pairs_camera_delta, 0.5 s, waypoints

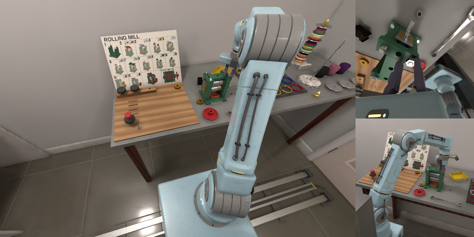R 271 -223 686, 1 62 78, 85 41 -33, 25. Base. Camera 557, 0 -63 -78

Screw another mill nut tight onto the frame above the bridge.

position x=+5 y=-5 z=+4 rotation rx=-0.3 ry=-26.8 rz=-33.4
